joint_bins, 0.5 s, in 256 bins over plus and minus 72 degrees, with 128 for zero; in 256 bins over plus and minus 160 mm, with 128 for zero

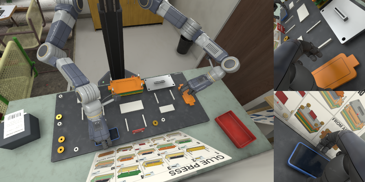R joints 21 68 -70 53 44 -57 28, 709 -152 40, 2 0 -100, 100 7 2, 63, tips 15 8 124, 23 86 125, 6 86 125, -10 40 66, -21 39 60. L joints 39 74 -64 30 97 -97 -101, 575 339 52, 0 -1 -100, 1 100 -1, 70, tips 15 -5 124, 24 -89 126, 6 -89 125, -10 -40 66, -21 -39 60. Torso joints 545. Base. Camera 870 -79 654, -51 18 -84, 25 97 5

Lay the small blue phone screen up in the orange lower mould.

128 128 127 127 130 129 127 168 128 128 128 128 128 128 128 128 128 128 128 128 128 128 128 128 128 128 128 128 128 128 184 128 128 128 128 128 128 128 128 128 128 128 128 128 128 128 128 128 128 128
